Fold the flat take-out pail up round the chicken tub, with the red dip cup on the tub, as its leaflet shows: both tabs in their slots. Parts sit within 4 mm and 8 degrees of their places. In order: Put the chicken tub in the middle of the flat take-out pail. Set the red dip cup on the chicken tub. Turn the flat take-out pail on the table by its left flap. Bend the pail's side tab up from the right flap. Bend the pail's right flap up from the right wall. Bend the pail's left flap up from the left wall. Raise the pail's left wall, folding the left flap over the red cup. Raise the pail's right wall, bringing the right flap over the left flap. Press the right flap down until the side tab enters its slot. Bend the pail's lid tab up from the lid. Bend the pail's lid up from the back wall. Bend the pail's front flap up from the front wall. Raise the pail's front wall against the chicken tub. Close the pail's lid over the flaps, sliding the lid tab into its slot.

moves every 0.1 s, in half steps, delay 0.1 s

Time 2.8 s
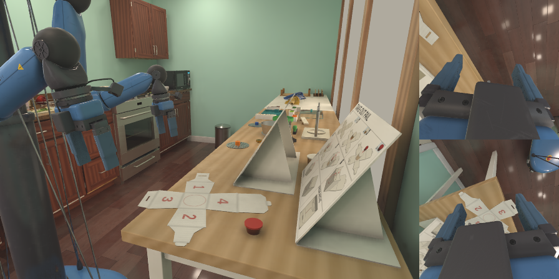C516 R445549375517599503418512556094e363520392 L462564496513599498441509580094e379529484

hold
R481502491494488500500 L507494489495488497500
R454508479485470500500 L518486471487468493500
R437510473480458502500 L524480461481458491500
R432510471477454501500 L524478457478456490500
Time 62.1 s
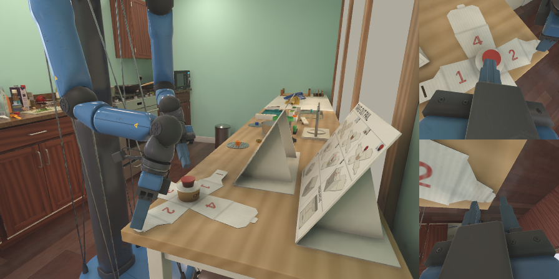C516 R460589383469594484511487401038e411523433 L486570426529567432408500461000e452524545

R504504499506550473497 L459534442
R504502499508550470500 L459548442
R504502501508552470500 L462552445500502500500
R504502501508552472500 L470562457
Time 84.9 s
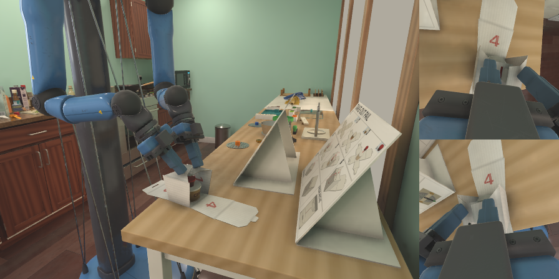C516 R485570412559581498448536422000e379523450 L495572427530584455447476419000e456525530

R497502499
R497504497
hold
hold
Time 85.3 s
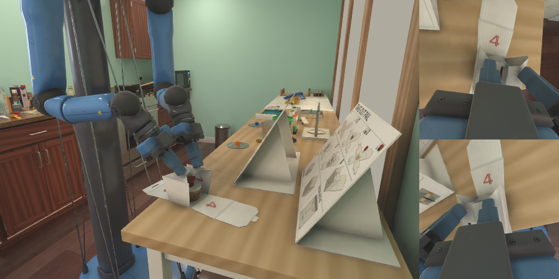C516 R485570412559581498448536422000e379523450 L495572427530584455447476419000e456525530

hold
R503502501
R504504505
R504504505
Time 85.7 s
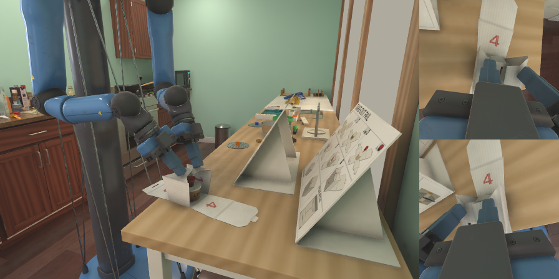C516 R485570412559581498448536422000e379523450 L495572427530584455447476419000e456525530

R503504503
hold
R501502502
hold
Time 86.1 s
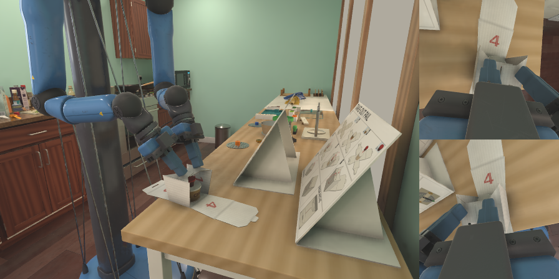C516 R485571413559581498448536422000e379523450 L495572427530584455447476419000e456525530

hold
R500498500
R500496500
R500496500
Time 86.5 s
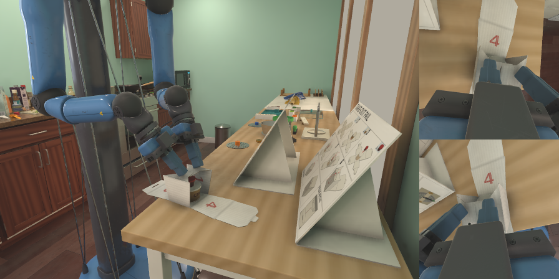C516 R486571413559581498448536422000e379523450 L495572427530584455447476419000e456525530

hold
hold
hold
R494472500 L497472503
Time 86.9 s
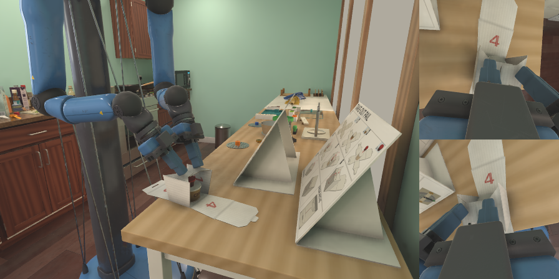C516 R486570413559581498448536422000e379523450 L495572427530584455447476419000e456525530

R497450497501500502514 L498448507501502502500
R531464484500498515500 L513452507499506517500
R572488467500496527528 L533468505499510532500
R592498459501496531500 L544474499499514538500
